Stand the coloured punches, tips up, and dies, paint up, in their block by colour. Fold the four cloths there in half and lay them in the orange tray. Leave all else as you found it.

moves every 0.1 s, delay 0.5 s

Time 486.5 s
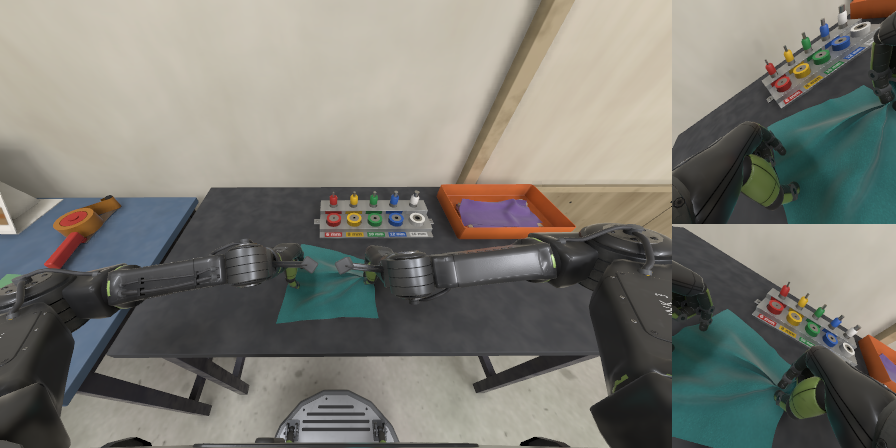C546 R520629319485599500506501600000t515540623i516556624m507545562r490543556l478542551e602571292 L474633325514599498491499400027t515482624i515424625m506456574r490459566l478461559e391585281 E500546

L501502499
L500502499
hold
L500500499
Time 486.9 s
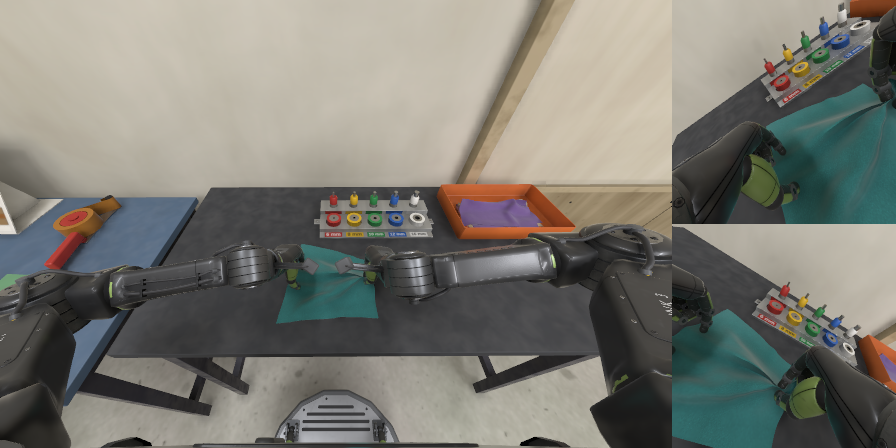C546 R520629319485599500506501600000t515540623i516556624m507545562r490543556l478542551e602571292 L474636325514599497491499400027t515482624i515424625m506456574r490459566l478461559e391586281 E500546

hold
hold
Lt500495500i500505500
hold
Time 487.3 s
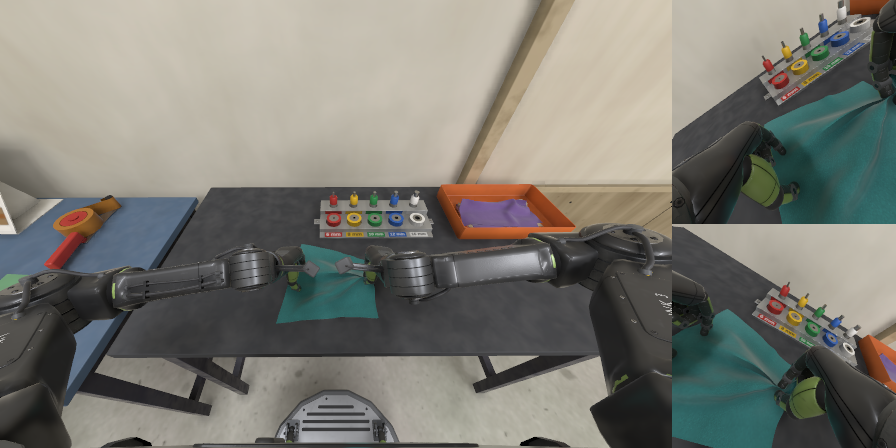C546 R520629319485599500506500600000t515540623i516556624m507545562r490543556l478542551e602571292 L474637325515599498491499400027t515482624i515424625m506456574r490459566l478461559e392586281 E500546

Lt500495500
Lt500496500i500505500
Lt500496500i500505500
hold
Lt500497500i500506500
Lt500497500i500507500
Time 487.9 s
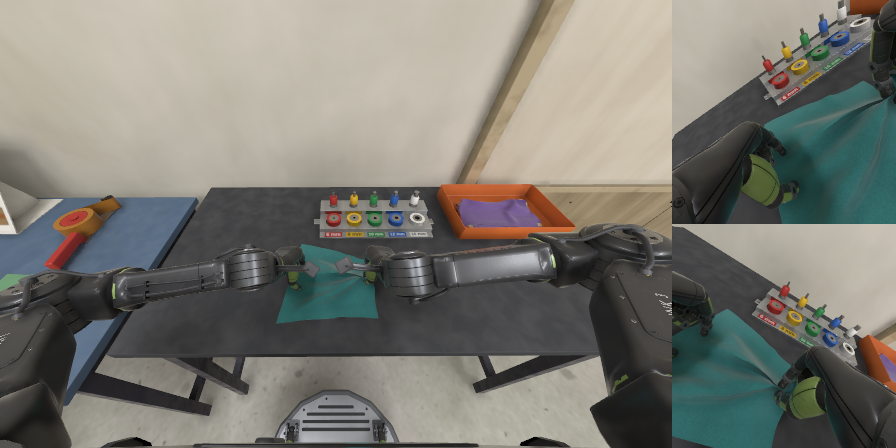C546 R520629319485599500506501600000t515540623i516556624m507545562r490543556l478542551e602571292 L474637325515599498491499400023t515479624i515425625m506456574r490459566l478461559e392586281 E500546

Lt500496500
Li501509499
Lt500496500i501503499
Lt500496500
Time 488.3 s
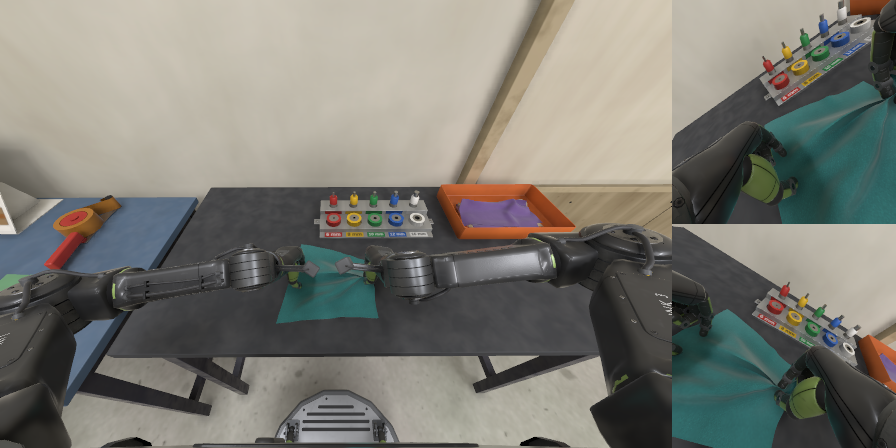C546 R520629319485599500506501600000t515540623i516556624m507545562r490543556l478542551e602571292 L474636325515599498491499400018t515474624i515427626m506456574r490459566l478461559e392586281 E500546

hold
Lt500496500
Lt500495500
hold
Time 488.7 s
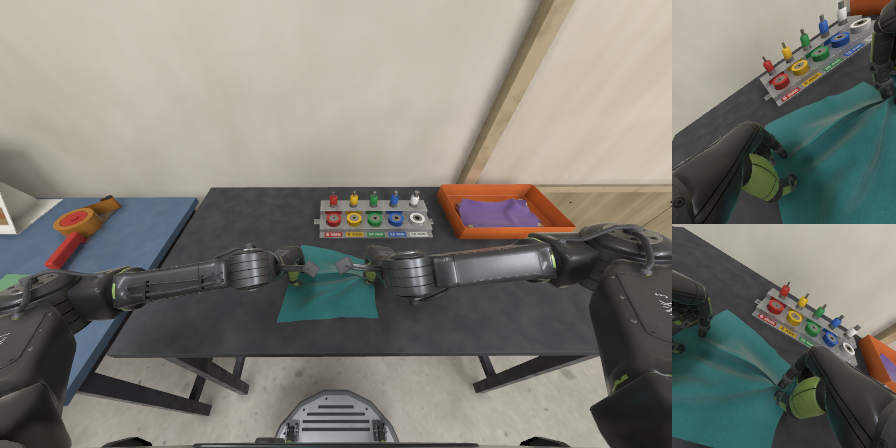C546 R520629319485599500506501600000t515540623i516556624m507545562r490543556l478542551e602571292 L474637325515599498491499400012t515471624i515431626m506456574r490459566l478461559e392586281 E500546

Lt500494500
Lt500493499
Lt500495499i500502500
Lt500491497i500507499m500500498r500500499l501500499
Lt501487496i501511498m500500497r500500497l501500497
Lm500500497
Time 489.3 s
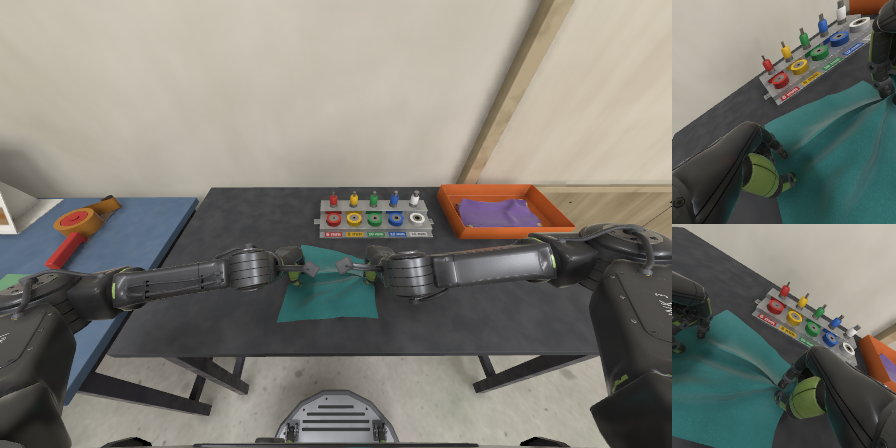C546 R520629319485599500506500600000t515540623i516556624m507545562r490543556l478542551e602571293 L474636325515599497491499400009t515468626i516431625m506456574r490459566l478461559e392586281 E500546

Lm500500497r500500497
Lt500496499i500504499m500500497r500500497l501500498
Lt500496499i500504499m500500497l501499498
Lm500500497r500500497l500500498
Lt500496499i501505499m500500497r500499497l500500498
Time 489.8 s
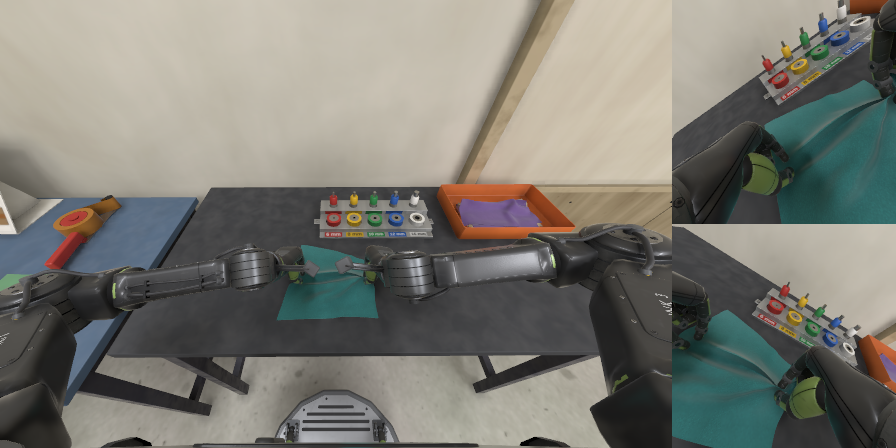C546 R520629319485599500506501600000t515540623i516556624m507545562r490543556l478542551e602571292 L474637325514599497491499400000t516458623i516439624m506456572r490460563l479461557e392586281 E500546

Lm500500497l500500498
Lt500496499m500500497r500499497l500499498
L500500499i500504499m500500497l500499498
Lt500496499i500504499m500499498r500499498
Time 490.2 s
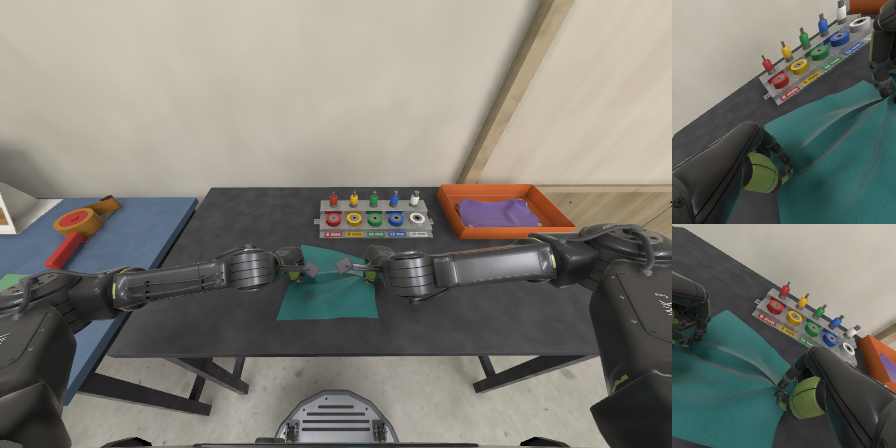C546 R520628319485599500506500600000t515540623i516556624m507545562r490543556l478542551e602571292 L474637325514599498491499400000t516456622i516440624m507456568r490460561l479460555e392586281 E500546

Lm500499498r500499499l500499499
hold
Li501505499r500499499
hold
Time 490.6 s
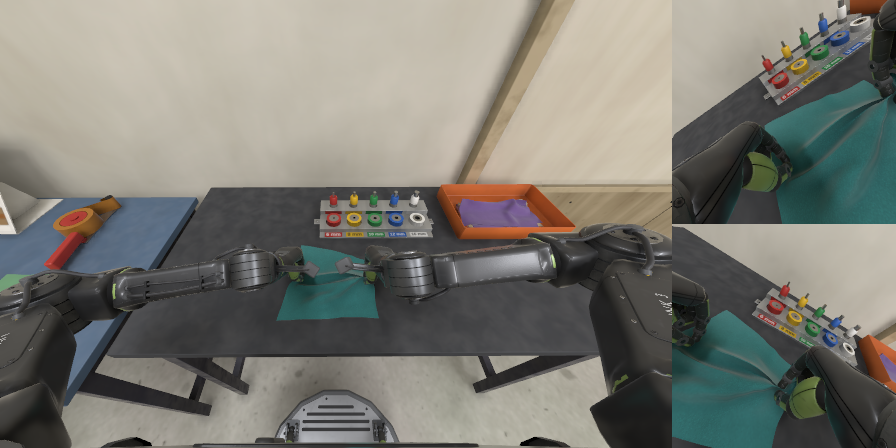C546 R520629319485599500506501600000t515540623i516556624m507545562r490543556l478542551e602571292 L474637325514599498491499400000t516454622i516442624m507456564r490459557l478460552e392586280 E500546

Lt500495498i501505498
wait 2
Lt499502502i499500501m499501512r500502510l501502508
hold
Lt499500502
L500500499499500500500t499498501i500503501m500500503
Lt500498500l500500501
Li501505500
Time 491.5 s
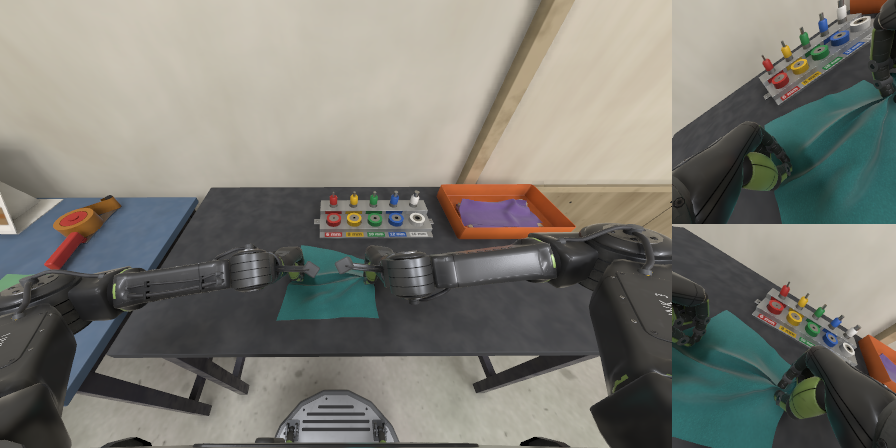C546 R520629319485599500506501600000t515540623i516556624m507545562r490543556l478542551e602571292 L474637325514599498491499400000t516454623i516442624m507456564r490458558l478459553e392586280 E500546

L500501499500500500500i501507499
Li501507498
Li501508498
Lt500495499i501505499
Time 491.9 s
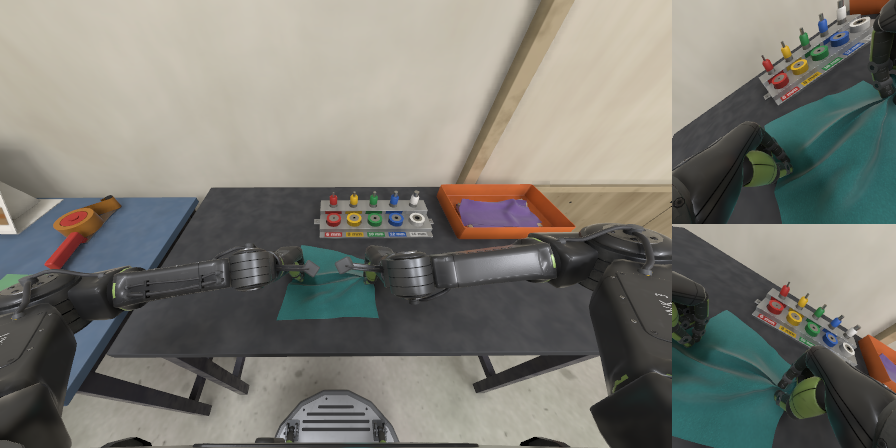C546 R520629319485599500506500600000t515540623i516556624m507545562r490543556l478542551e602571292 L474636325515599497491498400000t515455625i516443626m506456574r490459566l479461559e392586281 E500546

Lt501490497i502510497m500500499r500500499l500500499
Lt501486495i502514495m500500497r500500497l500500497
Ll501500497
Lm500500497r500500497
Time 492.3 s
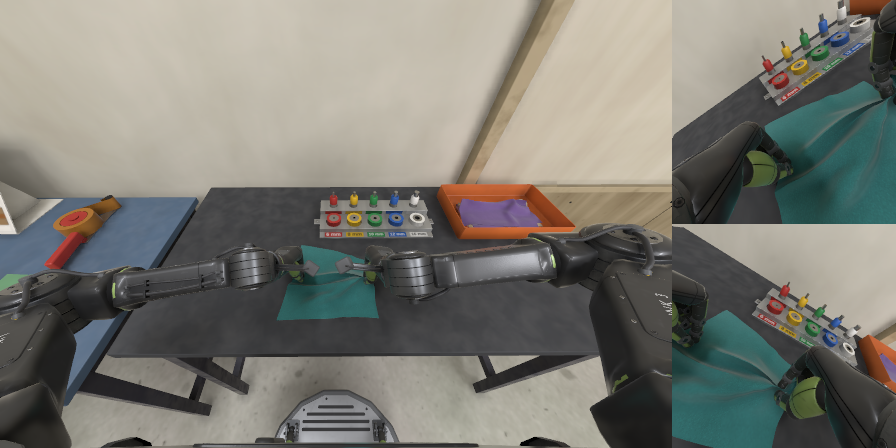C546 R520629319485599500506501600000t515540623i516556624m507545562r490543556l478542551e602571292 L474636325515599497491499400000t515456625i516445626m506457574r490459566l479461560e392586281 E500546

Lm500500497r500500497l501499498
L500499498i502513496m500500497l500500498
L500497498m500500497r500500497l500500498
L500493498m500500497r500500497l500500498
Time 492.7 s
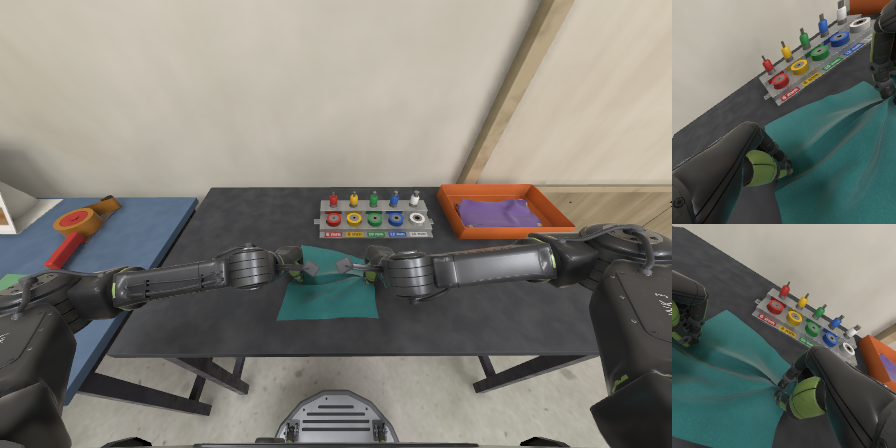C546 R520629319485599500506501600000t515540623i516556624m507545562r490543556l478542551e602571292 L474636325515599497491499400000t515456625i516447626m506456572r490459563l479461557e392586281 E500546

L500490499m500500497l500499498
L500492499m500500497r500499497l500499498
Lm500500497l500499498
L500498500t500498499i500502499m500499498r499499499l500499499
Lt500500499m500500503r499500503l500500502
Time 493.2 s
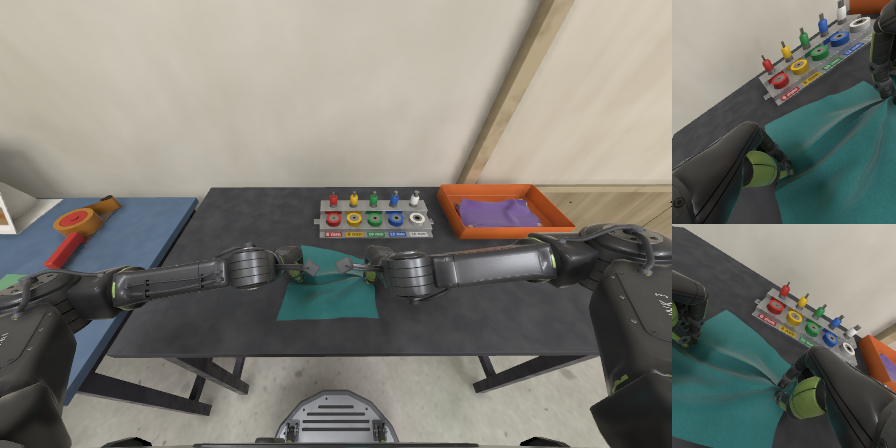C546 R520629319485599500506501600000t515540623i516556624m507545562r490543556l478542551e602571292 L474636325515599497491498400000t515457625i516447626m506456568r490459560l479461555e392585281 E500546

Lm500500506r500501505l500501505
Lt501490496i502512496m500500505r500500504l501501503
Lt501492497i501510497m500499500r500499500l501500500
L500498499501500500500t501497499i501504499m500500499r500499499l500500499
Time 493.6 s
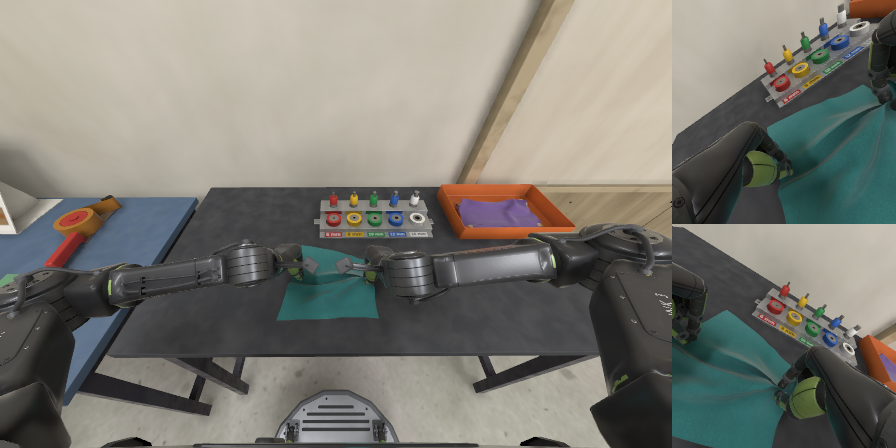C546 R520629319485599500506501600000t515540623i516556624m507545562r490543556l478542551e602571292 L474634325515599497491498400000t515456625i516447626m506456564r490459557l479459552e391585281 E500546

L500498499502500500500t501508500i500493500m500501503r500500502l500500502
L500498499503500500500t501516500i499486500m500500505r500500502
L500497499503500500500t500516500i498484500m500500506r500500502l500500503
L499496499503500499500m500500502r500500502
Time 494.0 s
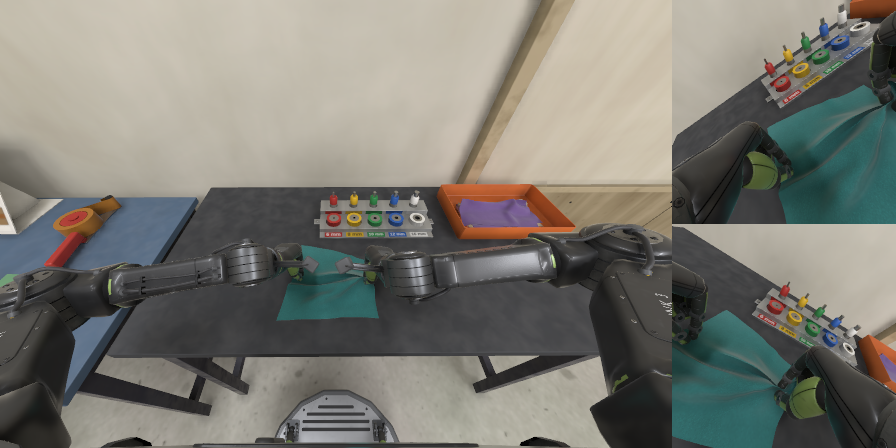C546 R520629319485599500506501600000t515540623i516556624m507545562r490543556l478542551e602571292 L474634325515599497491498400000t514457625i516447626m506456569r490459561l479460555e391585281 E500546

L499496499504500499500m500500502l500500502
L500497499504500500500r500500502
L500497499504500500500
L500497499504500499500r500501501l501501501
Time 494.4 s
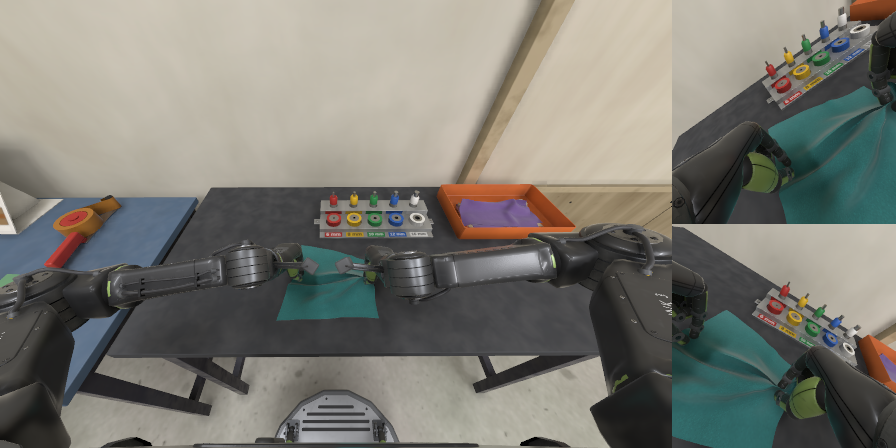C546 R520629319485599500506501600000t515540623i516556624m507545562r490543556l478542551e602571292 L474633325515599500491501400005t515467625i516439626m506456572r490459562l479460557e391585281 E500546

L500497499504500499500r500501501
L500497500504500500500
L500497500504500500500
L500497499
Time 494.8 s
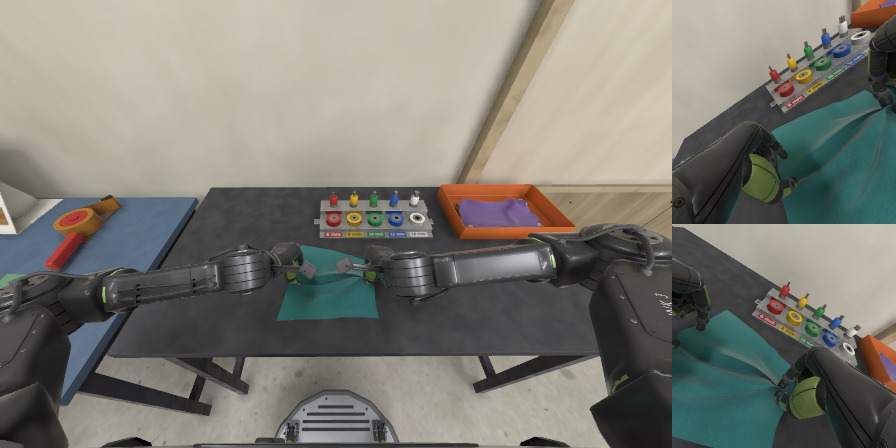C546 R520629319485599500506501600000t515540623i516556624m507545562r490543556l478542551e602571292 L474632325515599505491507401017t515475625i515431626m506456574r490459565l478460559e390586279 E500546

L500498499502500500500
L500498499
hold
hold
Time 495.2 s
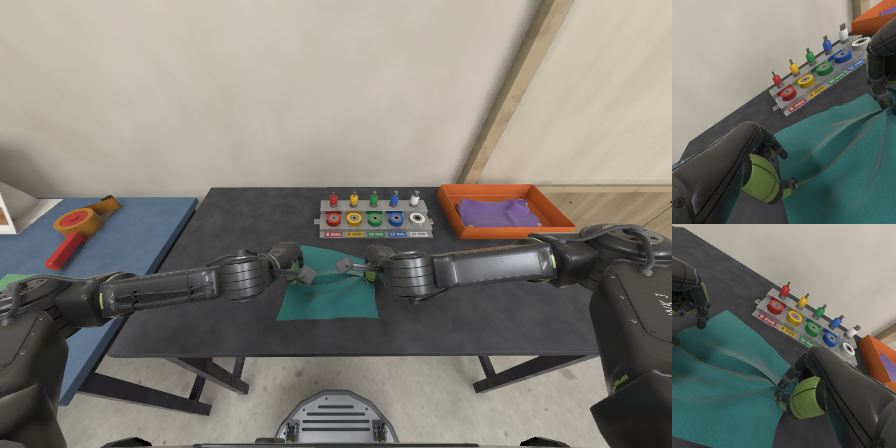C546 R520629319485599500506501600000t515540623i516556624m507545562r490543556l478542551e602571292 L474631326516598511491513401017t515475625i515431626m506456575r490460566l479461560e390586278 E500546

L500500499t500503500i500497500
Lt500507500i500493500
L500501499
L501502499
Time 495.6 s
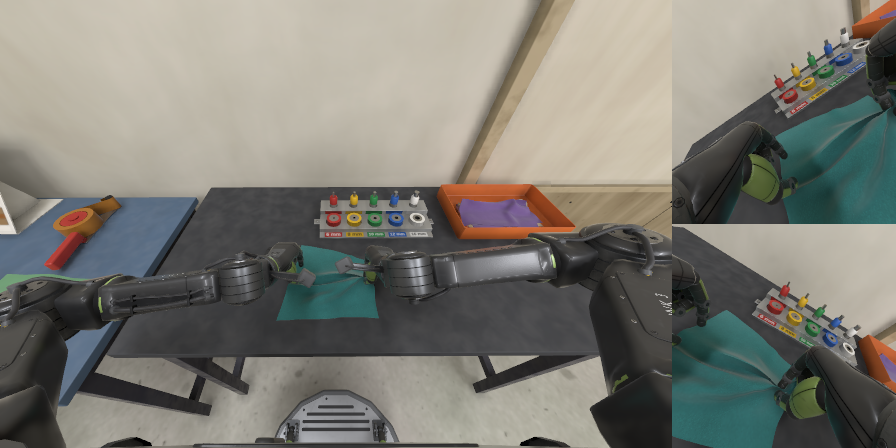C546 R520629319485599500506501600000t515540623i516556624m507545562r490543556l478542551e602571292 L474630326516598513491515402017t515475625i515431626m506456575r490460566l479461560e389586278 E500546

L501503499
L501502499
L500501499
L500501499
hold
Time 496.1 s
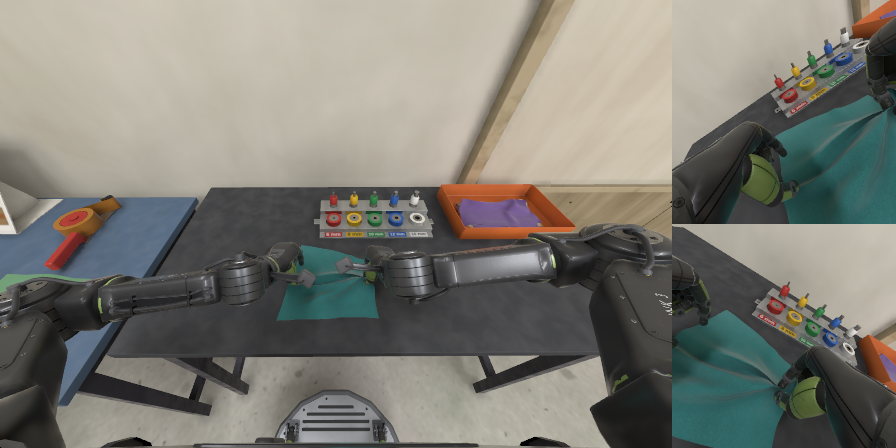C546 R520629319485599500506501600000t515540623i516556624m507545562r490543556l478542551e602571292 L474631326516598513491515402026t515481625i515424626m506456575r490460566l479461560e389587278 E500546

hold
hold
L500503499
L500507498
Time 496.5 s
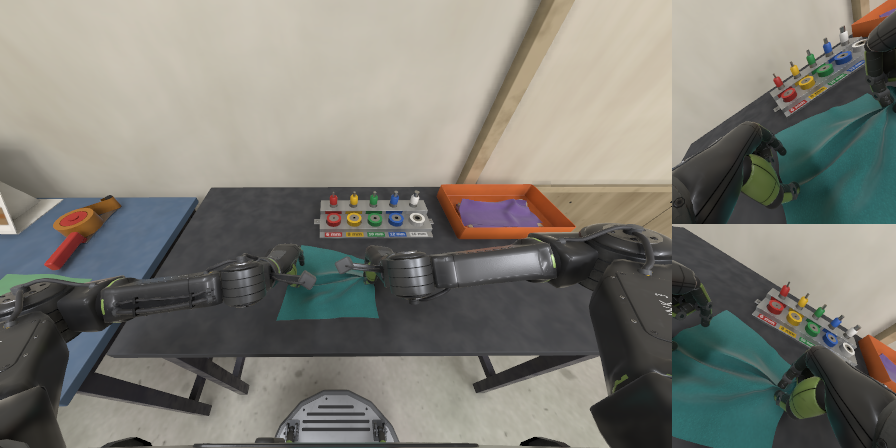C546 R520629319485599500506501600000t515540623i516556624m507545562r490543556l478542551e602571292 L474632326516598513491515402027t515482625i515424626m506456575r490460566l479461560e390587277 E500546

L500507498
L500505499
hold
L500501499
hold
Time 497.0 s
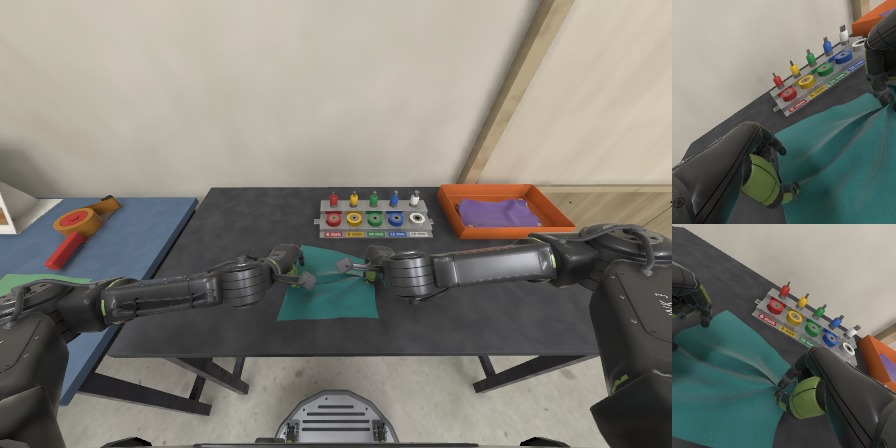C546 R520629319485599500506501600000t515540623i516556624m507545562r490543556l478542551e602571292 L474634325516598513491515402027t515482625i515424626m506456575r490460566l479461560e390588277 E500546

hold
L501501502
L501501504
L501501504t501500499e501497503
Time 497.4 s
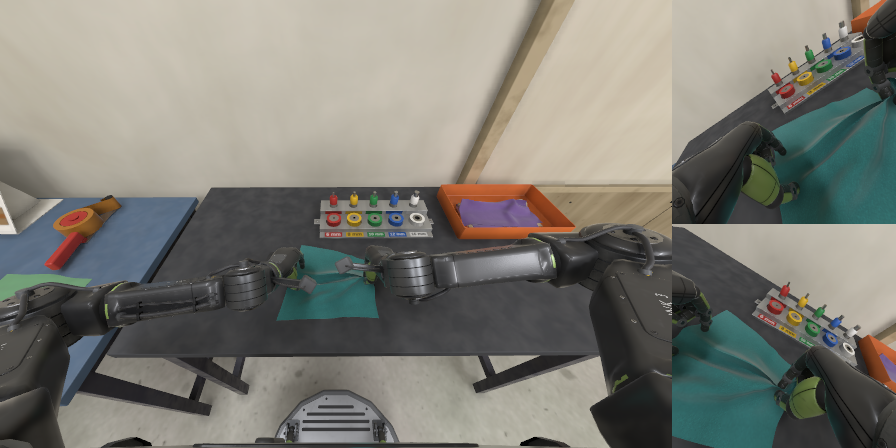C546 R520629319485599500506500600000t515540623i516556624m507545562r490543556l478542551e602571292 L474636325516598513491515402027t515482625i515424626m506456575r490460566l479461560e390589277 E500546

L500501505
L500501506t501497499
L501501505t501496500
L501501505t501493500
L501501506t501492500
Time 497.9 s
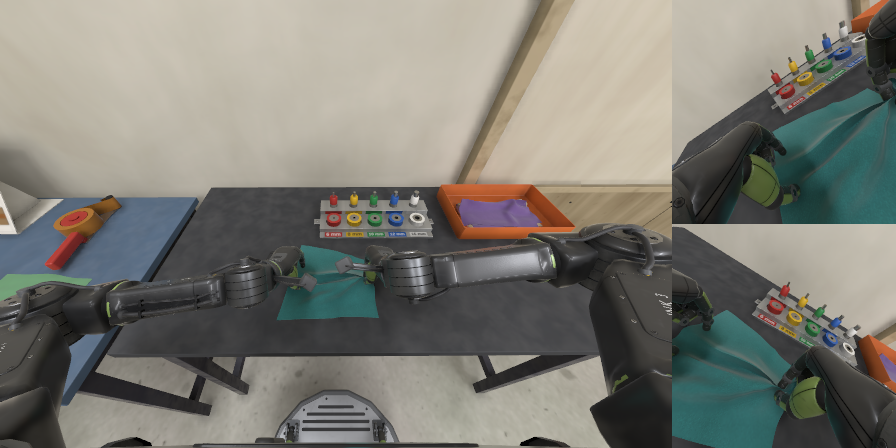C546 R520629319485599500506500600000t515540623i516556624m507545562r490543556l478542551e602571293 L474636327516598513491514401031t514486625i515424626m506456575r490460566l479461560e390588278 E500546

L501501506t501490500
L501501506t500490500
L501501506t500489500
L500501506
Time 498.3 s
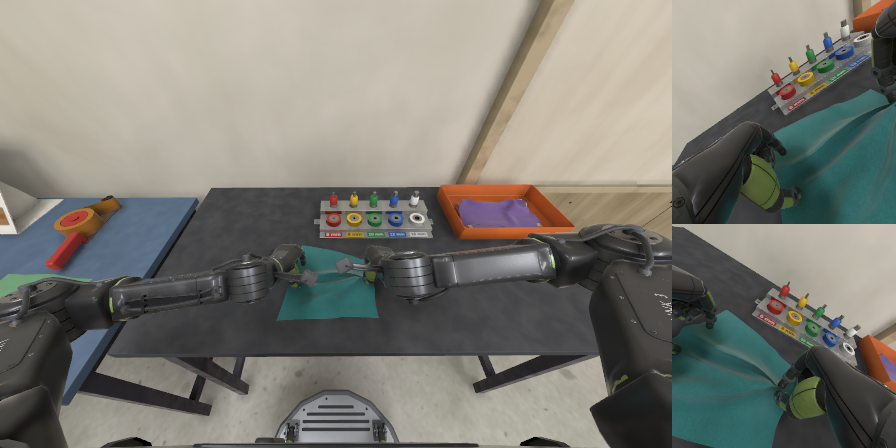C546 R520629319485599500506500600000t515540623i516556624m507545562r490543556l478542551e602571293 L474636329516598513491514401033t515488624i515424626m506456575r490460566l479461560e391588279 E500546

Lt500491499
Lt500492499
L500501501t499493499
hold
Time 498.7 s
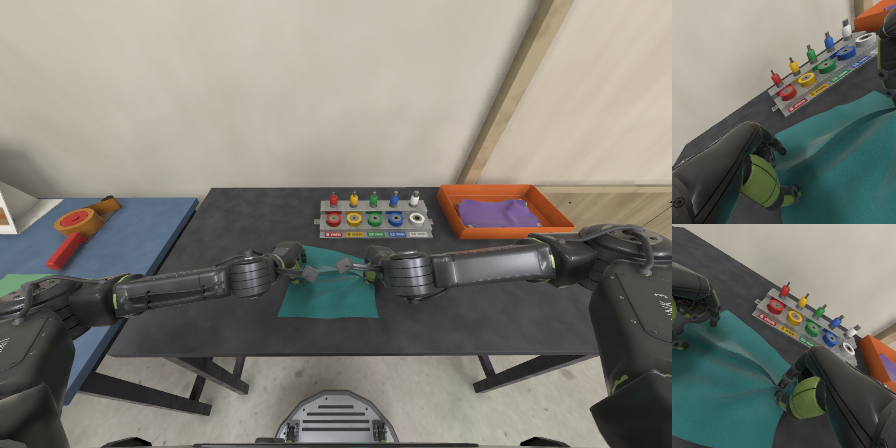C546 R520629320485599500506500600000t515540623i516556624m507545562r490543556l478542551e602571293 L475636331516598512491514401030t515485625i515424626m506456575r490460566l479461560e391588280 E500546

Lt499497499
Lt499498500
L500497499
L500494498t499500500
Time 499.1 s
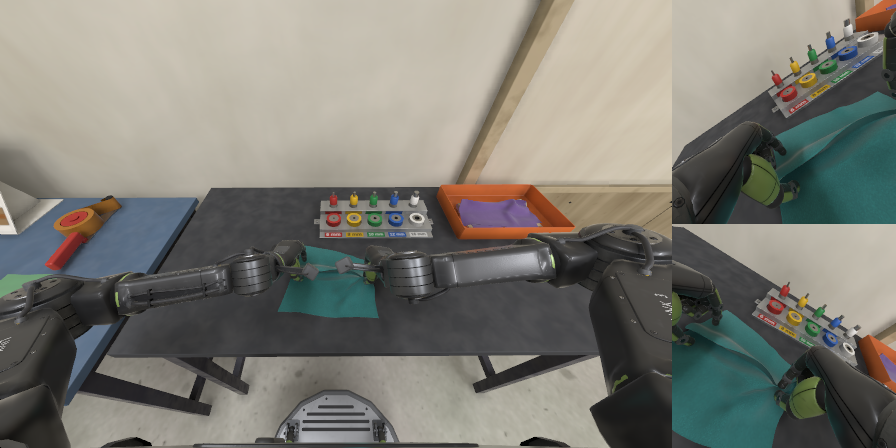C546 R520629319485599500506501600000t515540623i516556624m507545562r490543556l478542551e602571292 L475636332516598513491514401024t516479624i515424626m506456575r490460566l479461560e392588280 E500546

L500489497t500502500
L499487497t500504500
L500491498t500504500
hold
L501498499
hold
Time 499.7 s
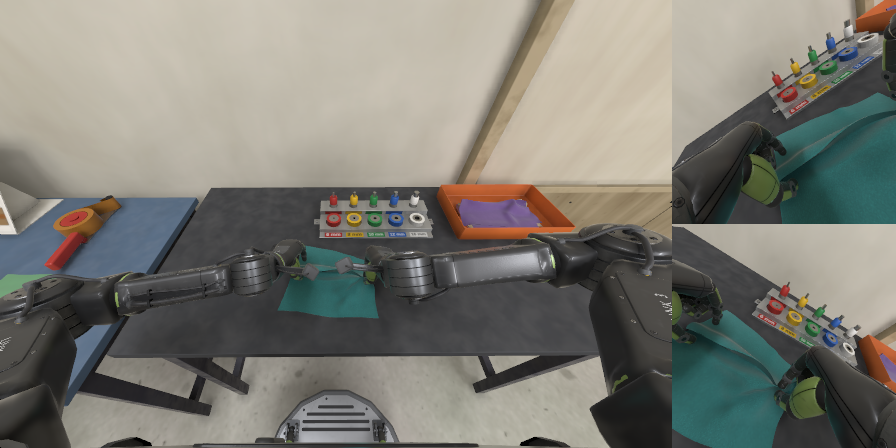C546 R520629319485599500506501600000t515540623i516556624m507545562r490543556l478542551e602571292 L475635331516598513491515402023t515478624i515424626m506456575r490460566l479461560e391587279 E500546

L500499499
hold
L500497500
R500500500 L500493502
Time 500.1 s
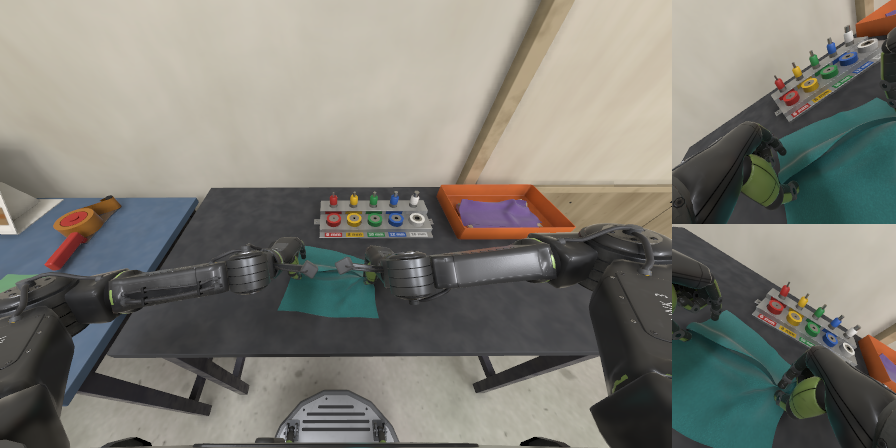C546 R520629319485599500506501600000t515540623i516556624m507545562r490543556l478542551e602571292 L475632331516598513491515402027t514482624i515424626m506456575r490460566l479461560e391586280 E500546

L501491506
R500501501 L502491510
R499501501 L502493512
R499501501 L502496514501499500500
R500501501 L502498516e506498507
R500501501 L503499517e506497508
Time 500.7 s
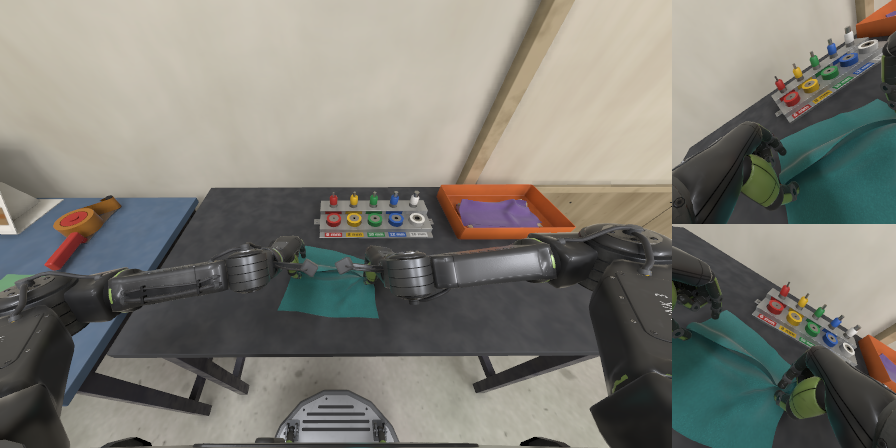C546 R520629319485599500506500600000t515540623i516556624m507545562r490543556l478542551e602571292 L475630332516598513491515402027t514482624i515424626m506456575r490460566l479461560e391586280 E500546

R500501501 L503499517501499500500e506498507
R500501501 L502500516
R500501501 L502500516502500500500
R499501501 L502502515
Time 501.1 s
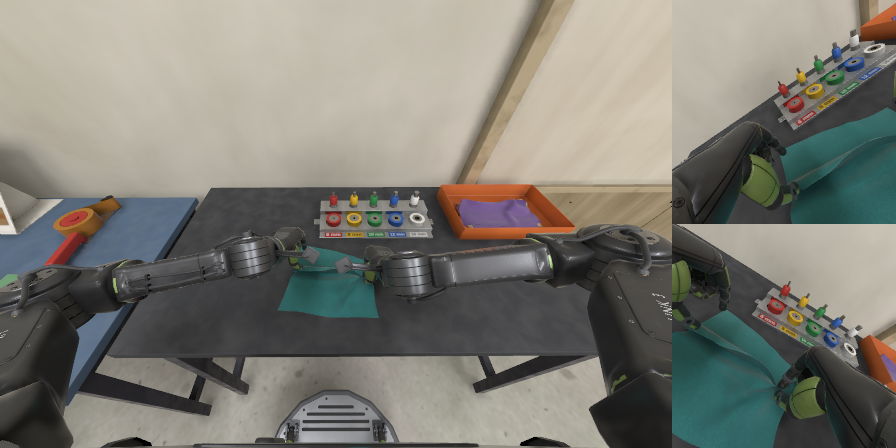C546 R520630320485599500505501600000t515540623i516556624m507545562r490543556l478542551e601571292 L475628338516598514492516402027t514482624i515424626m506456575r490460566l479461560e393585283 E500546

R499500501 L502504513501499500500
R500501501 L501509510
R500501501 L500511506
L501509503
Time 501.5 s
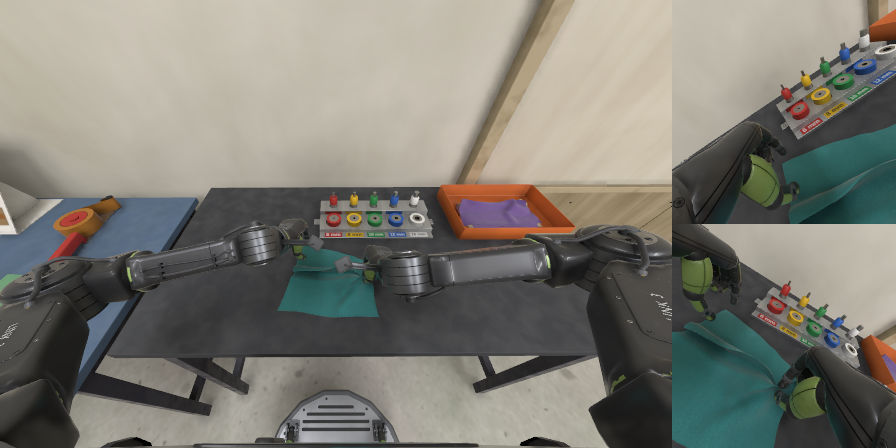C546 R520631321485599500506501600000t515540623i516556624m507545562r490543556l478542551e601572292 L476628346516598515493516402027t514482624i515424626m506456575r490460566l479461560e396584286 E500546

L501505502
R500499499 L500502500
hold
hold
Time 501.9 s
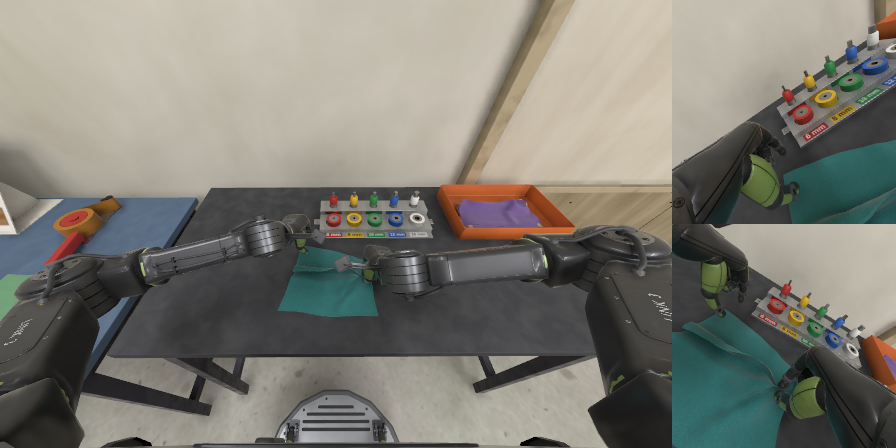C546 R519632322485599500506501600000t515540623i516556624m507545562r490543556l478542551e601572292 L477632351516597516493518402027t514482624i515424626m506456575r490460566l479461560e398586287 E500546

hold
L500502499
L500505499
L500505499
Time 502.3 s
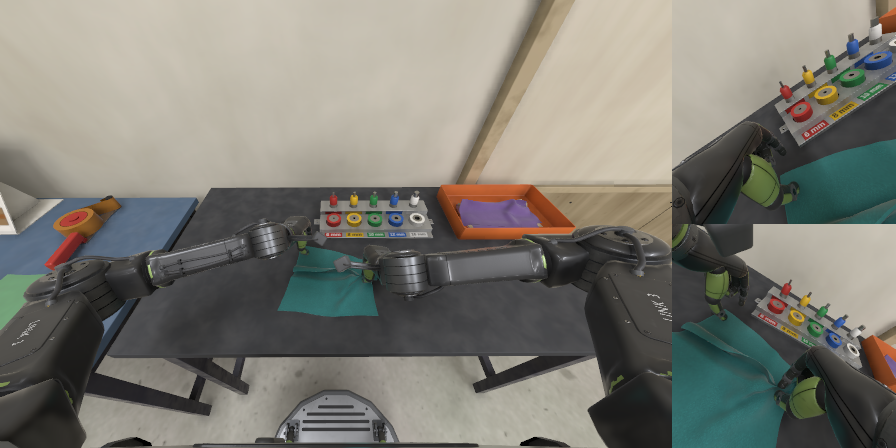C546 R519632322485599500506501600000t515540623i516556624m507545562r490543556l478542551e601572292 L477634352516597517493518402027t514482624i515424626m506456575r490460566l479461560e399587287 E500546

L500503499
hold
L500502499t501501501
L500502501
L501502502
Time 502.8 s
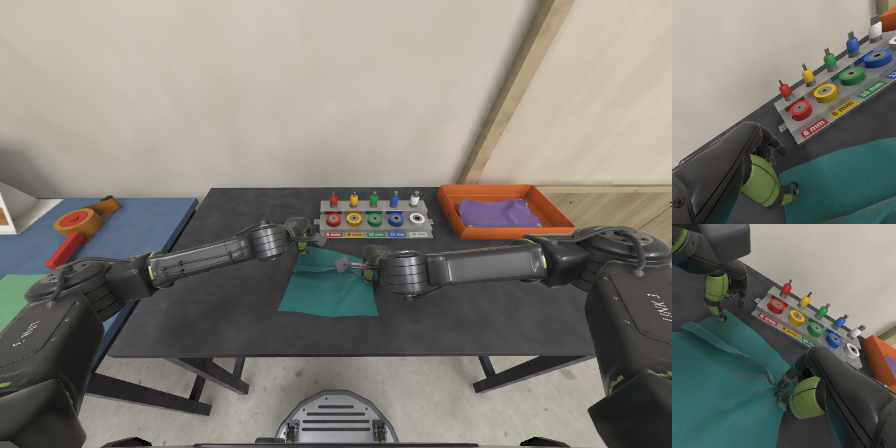C546 R519632322485599500506501600000t515540623i516556624m507545562r490543556l478542551e601572292 L477635352516597516493518402027t514482624i515424626m506456575r490460566l479461560e399588286 E500546

L501503503
L500503504
L500503504t502498500
L500504504t502496500
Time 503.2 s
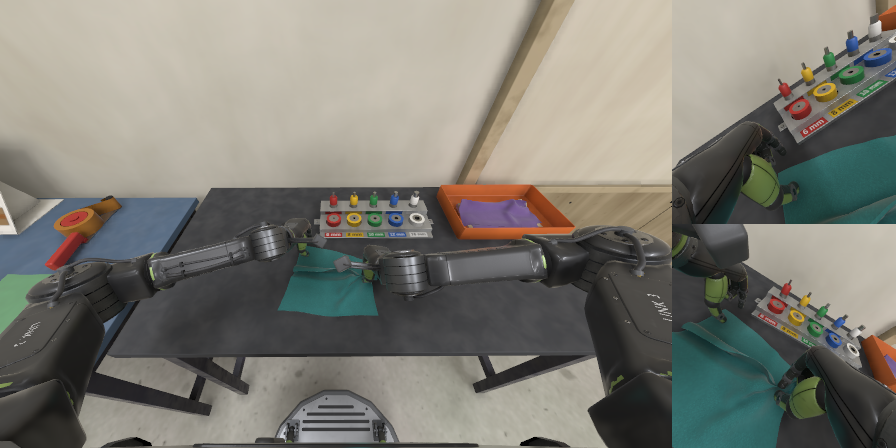C546 R519632322485599500506500600000t515540623i516556624m507545562r490543556l478542551e601572293 L477636352516597517493518402027t514482624i515424626m506456575r490460566l479461560e399588287 E500546

L500504504t502494500
L501504504t502491500
L501504505t502489499
L500504505t502487499e502500502
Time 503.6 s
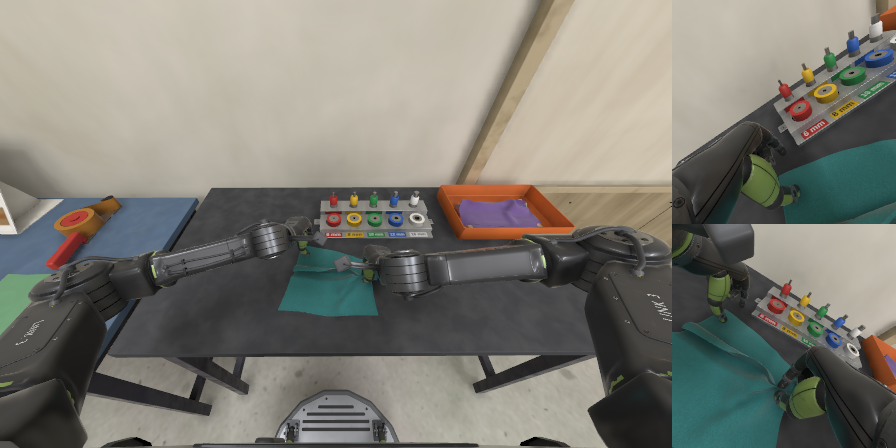C546 R519632322485599500506500600000t515540623i516556624m507545562r490543556l478542551e601572293 L477635354516597516493517402032t514487625i515424626m506456575r490460566l479461560e400588288 E500546

L500504504t502486499
Lt501486499
R500499500 Lt501486499
Lt501488498
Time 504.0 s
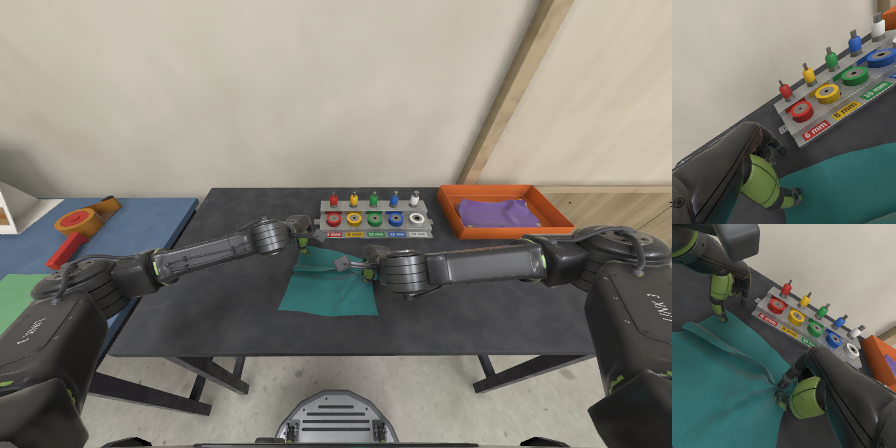C546 R519632323485599500506500600000t515540623i516556624m507545562r490543556l478542551e601572293 L477635356516598515493517402035t515490625i515424626m506456575r490460566l479461560e401587289 E500546

Lt500490499
Lt500493499
Lt499496500
Lt499498500
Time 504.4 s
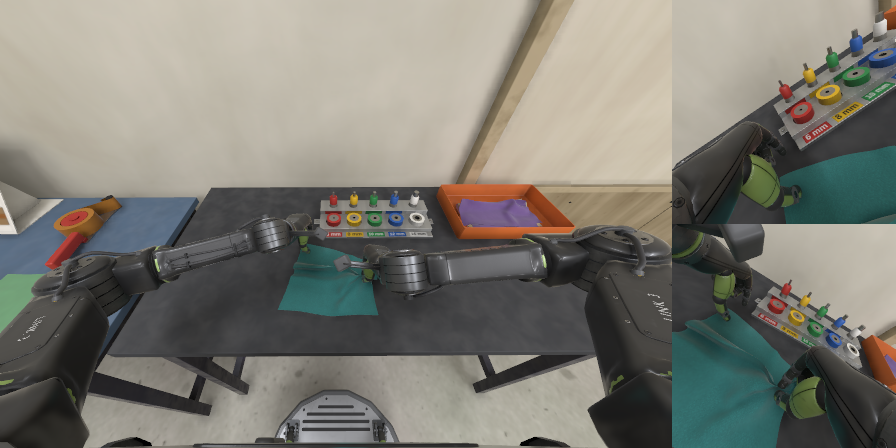C546 R519631322485599500506500600000t515540623i516556624m507545562r490543556l478542551e601572293 L477635356516598516493517402029t516484625i515424626m506456575r490460566l479461560e401586289 E500546

L500498499t499500500
L499495497t499501500
L499490497t499503500
L500487496t499505500
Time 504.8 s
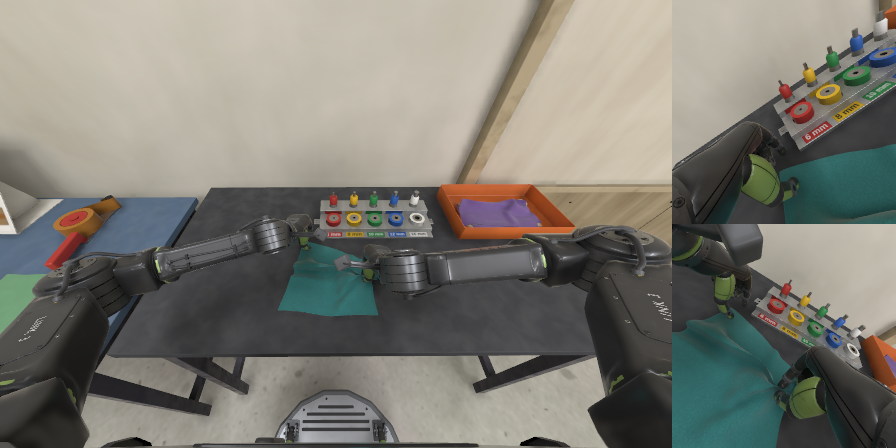C546 R519631322485599500506500600000t515540623i516556624m507545562r490543556l478542551e601572293 L477636356516597516493517402021t516476624i515424626m506456575r490460566l479461560e401587289 E500546

L500490497t499505500
L500495498
Lt500502501
hold
Rt501508497i501493498 Lt500496500i500505499
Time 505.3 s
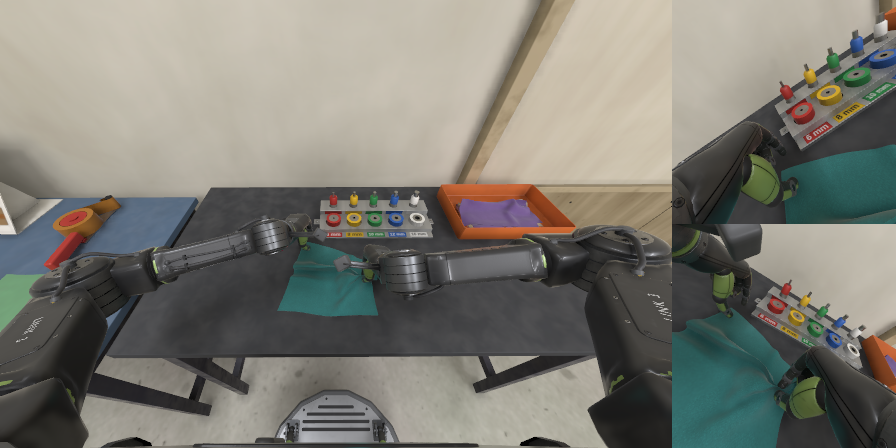C546 R519631322485599500505501600000t515540623i516556624m507545562r490543556l478542551e601572292 L477633355516597517493518402023t515478624i515424626m506456575r490460566l479461560e400586288 E500546

Rt502515494i503487495m500500501r500500501 L500497496t501495500i501508499m500500499
Rt502517493i503484494 L500495492t500496500i500504500
Rt502518493 L499493488t500494499i500506499l500500499
Rr500500499 L498491485t500499500i500499500l500500499
R501499499i502484493 L498492483499500500500i500499500m500500501l499500500
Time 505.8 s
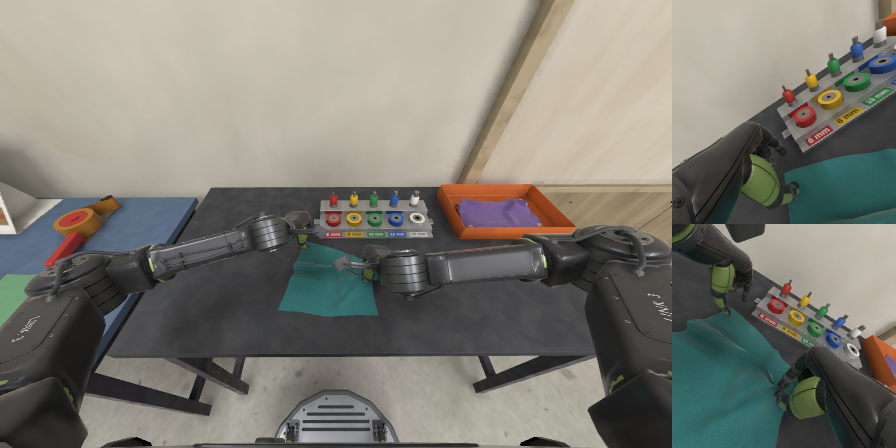C546 R519631322485599500506501600000t515540623i516556624m507545562r490543556l478542551e601572292 L477632355516597517493518402027t515482625i515424626m506456575r490460566l479461560e400585288 E500546

Rt501519492m500500499 L498494482498501500500l500500501
L498496482496501500500e495494498
L498498483494501501500t500501500l501500500e495493499
L498500483494501501500e496495499
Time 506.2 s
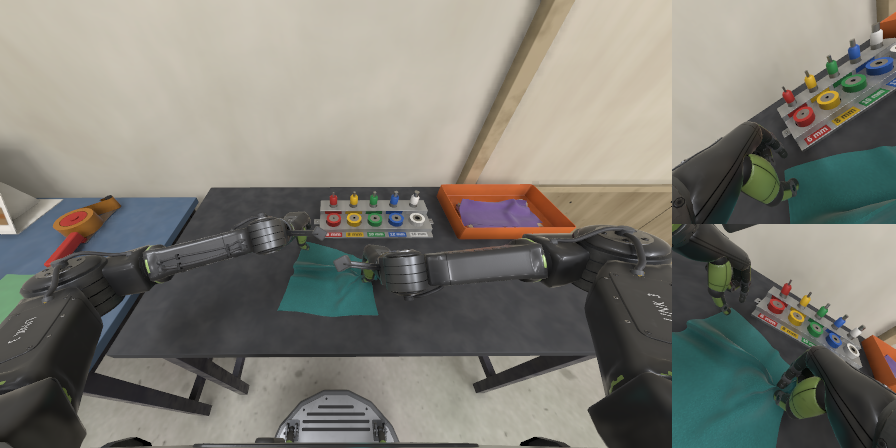C546 R519631322485599500506501600000t516540623i517555624m507545563r490543557l478542551e601572292 L477630351516597517493518402017t515476624i515431625m506456574r490460566l479461559e398585287 E500546

L498500482494501501500
R501499499 L498500482493501501500
L499499482494501500500
L499502484495501500500
